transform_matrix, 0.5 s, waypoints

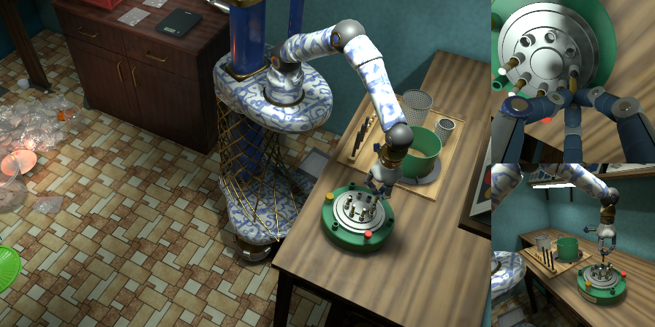R 601 -81 183, 0 0 -100, 85 53 0, 3, tips 0 -9 146, 8 5 146, -9 5 146. Base. Camera 1014 -939 1340, -51 40 -76, 62 78 0
matrix: -0.527 0.850 -0.001 0.601 0.850 0.527 0.002 -0.081 0.003 0.000 -1.000 0.183; gripper: 0.003; thumb: 0.000 -0.009 0.146; index: 0.008 0.005 0.146; middle: -0.009 0.005 0.146
base: 0.000 0.000 0.000

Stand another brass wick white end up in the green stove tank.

matrix: -0.527 0.850 0.020 0.599 0.850 0.527 0.020 -0.079 0.007 0.027 -1.000 0.166; gripper: 0.000; thumb: 0.000 0.002 0.139; index: -0.007 -0.004 0.136; middle: 0.006 -0.003 0.137
